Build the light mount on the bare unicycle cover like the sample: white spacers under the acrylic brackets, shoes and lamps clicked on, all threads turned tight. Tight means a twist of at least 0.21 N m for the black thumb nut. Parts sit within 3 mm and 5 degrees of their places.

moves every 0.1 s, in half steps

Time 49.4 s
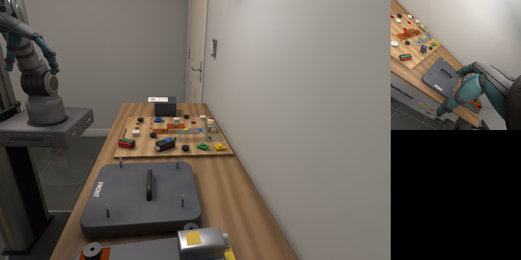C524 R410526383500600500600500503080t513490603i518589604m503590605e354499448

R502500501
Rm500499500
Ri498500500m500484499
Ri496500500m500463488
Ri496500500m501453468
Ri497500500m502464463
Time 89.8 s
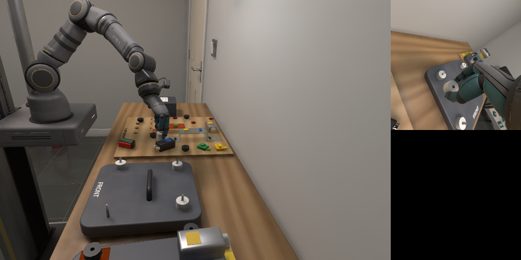C524 R477575405500600500550500413014t513520604i512556605m506537553e406496472

R446504339499530502500
R446506339499530502500
R447510340500530500500
R447512340500530500500
R446514342498530499500
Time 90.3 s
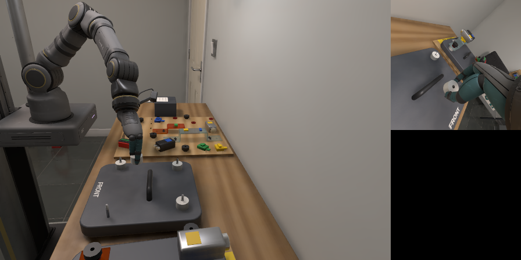C524 R466576372500600501530501405014t513520604i512556605m506537553e413501455

R447514349498530499500
R456514374498524499500
R467512408498518499500
R483508449
Rt499511498i502488497m500501499
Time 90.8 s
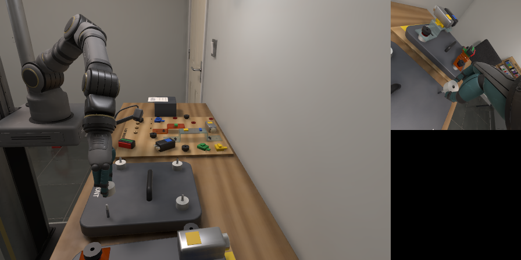C524 R457579347500600500514500401014t513520604i512556605m506537553e416510440

R498500495
hold
hold
hold
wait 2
R501498503t502512497i502489497
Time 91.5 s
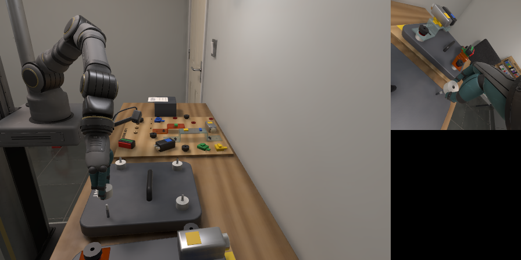C524 R457579347500600500514500401014t511520605i513556605m506538552e416510439

hold
hold
R502500501
hold
hold
R498516499
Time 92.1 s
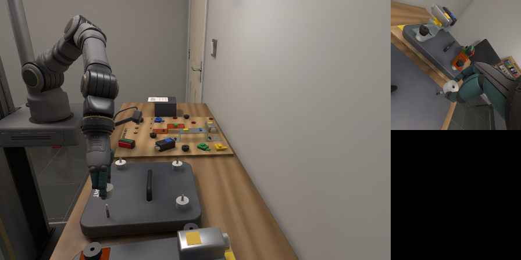C524 R457579347500600500514500401014t512520605i513556606m506538552e416510439

R497530498
R497540498
R498538499
R500528500
R500520500
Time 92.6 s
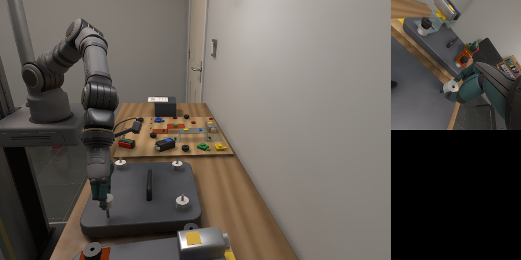C524 R457586347500600500514500401014t512520605i513556606m506538552e417512438

R500512500
hold
hold
hold
R502514501
R502530501
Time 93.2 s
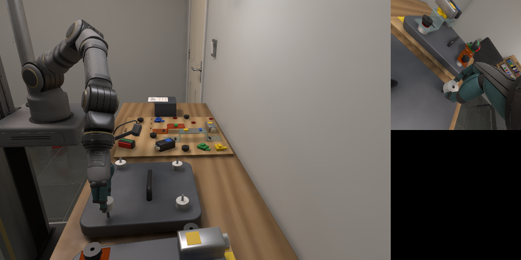C524 R457588347500600500514500401014t512520605i513556606m506538552e418513438

R502540501
R500536500
R500526500
R500516500
hold
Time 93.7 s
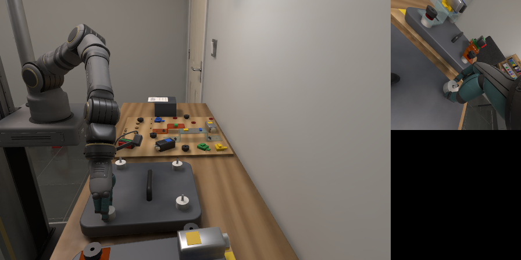C524 R457594347500600500514500401014t512520605i513556606m506538552e419516437

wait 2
Rt501506499i501494499
R500500500t500499500i500499500
Ri500501500
R500494500t500499500i500502500
R500464500t500498500i500502500
R500434500t500497500i500503500
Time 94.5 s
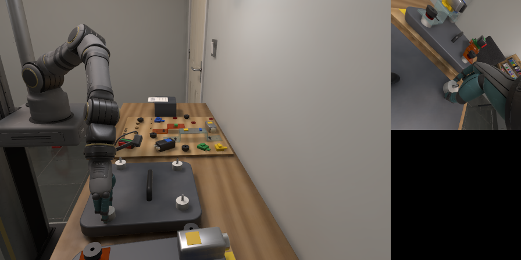C524 R457594347500600500514500401017t512518605i513558606m506538552e419516437

R500432500t500494500i500507500m500499504
R501454503t500496500m500499505
R502480501
Rm500500505
Rm500500505
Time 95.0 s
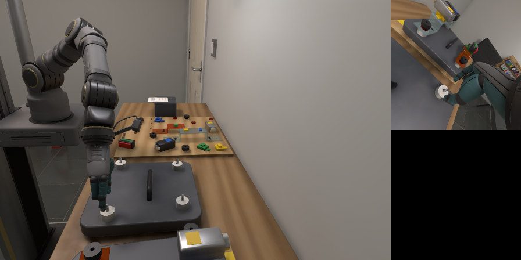C524 R457585347500600500514500401025t512513605i513565606m506537558e417512438

hold
hold
Rt500499500i500502499m500500502
Rt500489501i500514498m499503511
Rt499472497i502530493m498522530
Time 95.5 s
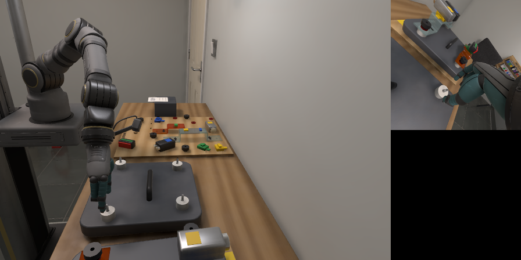C524 R457585347500600500514500401035t512507605i513573605m505538568e417512438

Rt501462488i504538487m498555532
Rt499467485i504531486m499567518
Rt499480487m500550502
Rt500491492m500528493
Rm500511495
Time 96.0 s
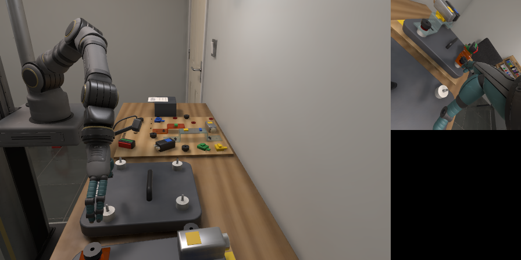C524 R457585347500600500514500401080t512469590i517609590m503608593e417512438

hold
R501486510500498500500t501505504i501494505m500493505
R506464526500492500500t500510508i501488509m500488509e491476525
R512456560500480500500t500511508i500488509m500488509e482454545
R522472600500466500500t500509506i500487508m500488508
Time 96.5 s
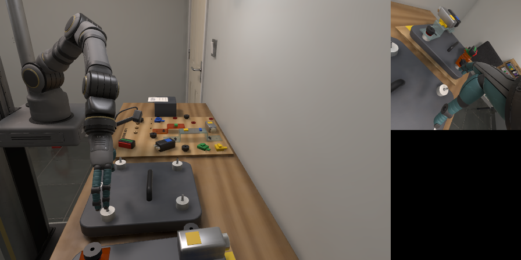C524 R458580352500600500520499402080t513478597i518599599m503599600e416508442

R528490635502454501500i500490506
R533498654502448501500t500504502i500495503
R535496664502444501500t500504502i500496502m500496502
R536492665500444500500t500506503
R535492666500444500500t500501500m500499500
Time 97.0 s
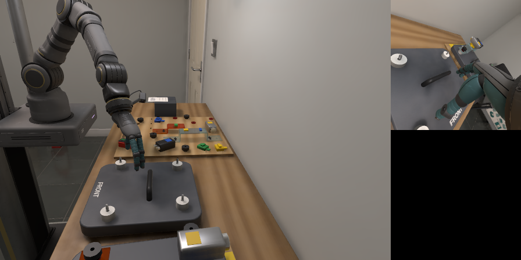C524 R465578384500600499555499416080t513486601i518590603m503591605e405494455

R536492665502444501500t500502500i500495502m500497501
R536496665502444501500t500503501i500500501m500499500
R536500665502444501500t500502501
R536506665502444501500t500499500m500501500
R535510664500444500500t500500501i500501500
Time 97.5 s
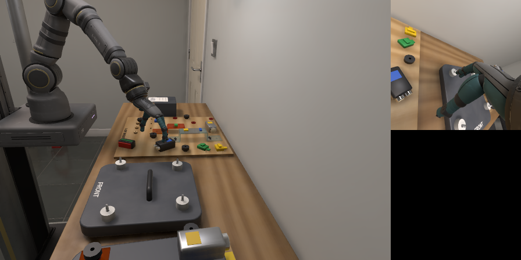C524 R472578418500600500583500444080t513487602i518588605m503590605e394487462

R535516662500444500500t500502501
R535522664500442500500
R535528664502444501500t500501501
R535530664502444501500
R535530662502444501500
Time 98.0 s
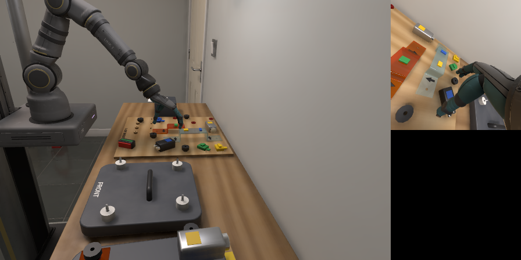C524 R479584452500600499598500482080t512489603i518590604m503590605e393487465

R535530662503444499500
R532530644503450499500
R523530614503462499500
R516526573503476499500
R509516537
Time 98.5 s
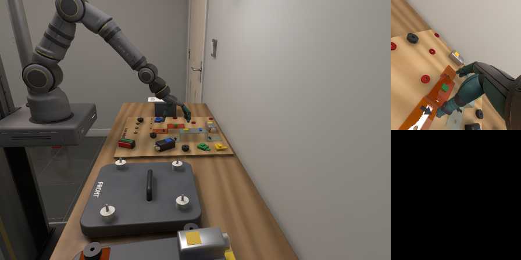C524 R484590477500600500599500511080t512489603i518590604m503590605e400491466

R504506514500494500500
R502500501500498500500
R501500498
hold
R501504498t500502501i500498501m500497500
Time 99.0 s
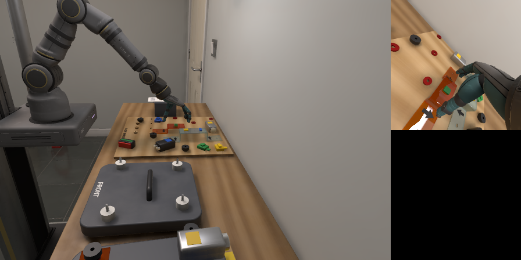C524 R485590478500600500599500513080t512489603i518590604m503590605e401491465

R499518497i500499500m500499500
R497536496t500506502i500496501m500498500
R497546496t500503501i500498501m500497500
R499542497t500503501i500499501
R500528500t500499500i500502499
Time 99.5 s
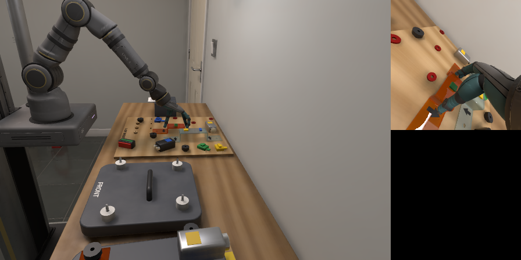C524 R484597477500600500599500513080t513493604i518585606m503586605e404494464

Rt500499500
hold
hold
Rt500501500
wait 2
R501500498
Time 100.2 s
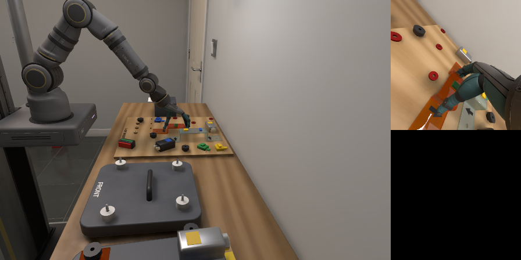C524 R484598478500600500599500513080t513492604i518586605m503586605e405494464

R502500497t500500501
hold
hold
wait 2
R500502500t500506500i500493500m500494500
hold
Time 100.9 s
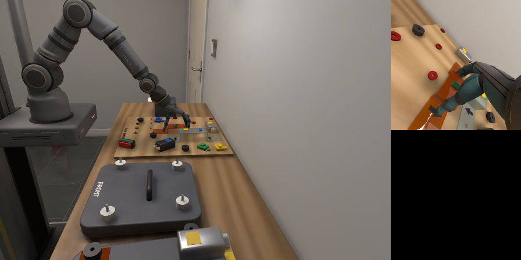C524 R485598477500600500599500513078t513493604i518584605m503585605e406495464

Rt500506500i500496500m500494500
Rt500504501i500497501m500499501
Rt500511502i500493501m500497500
Rt500519502i500487501m500494500
Rt501522501i500485501m500492500
Rm500492500
hold
Ri499485501
R499494497
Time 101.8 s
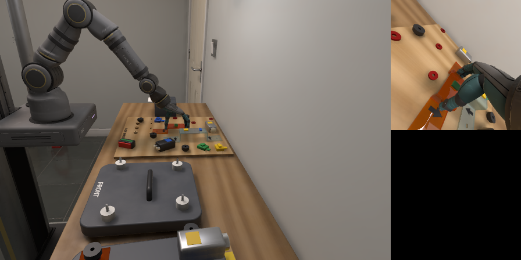C524 R485599477500600500599500513071t513498605i518581605m504581605e406495464

R499482497
R500448496
R502416488500506500500
R505406455500520500500
R509418418500538500500
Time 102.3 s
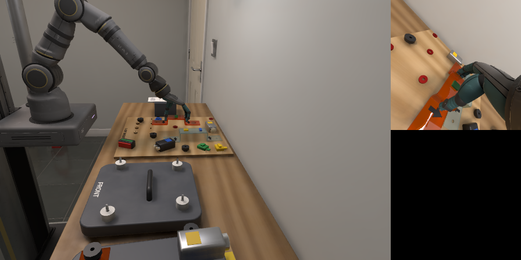C524 R485586474500600500600500507071t513498605i517581605m503581605e399490465

R514450377500554500500
R517478351500566500500
R517492335500572500500
R517496331500576500500
R518492329500576500500
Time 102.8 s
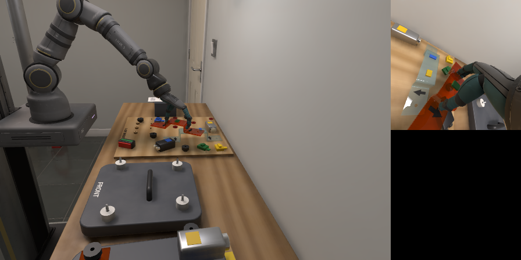C524 R488582443500600501592500460071t513498605i517581605m503581605e399491469

R518492329497578501500
R518490329497576501500
R518490329497576501500
R518492329498576499500
R518496329498576499500
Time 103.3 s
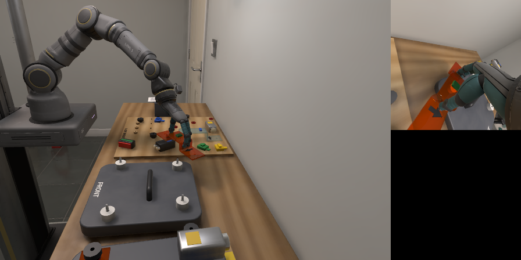C524 R492579408500600501558501418071t513498605i517581605m503581605e413502469

R519500332498576499500
R516502340498572499500
R512506367498560499500t499520501i500485501
R509506402498544499500
R505504446500524500500
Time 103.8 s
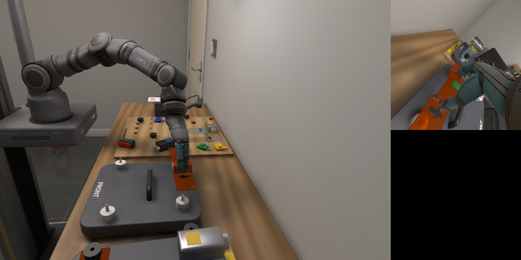C524 R495580379500600500517500401071t512498605i518581605m503581605e426521455

hold
hold
R501498498498500499500
Rt502521501
hold
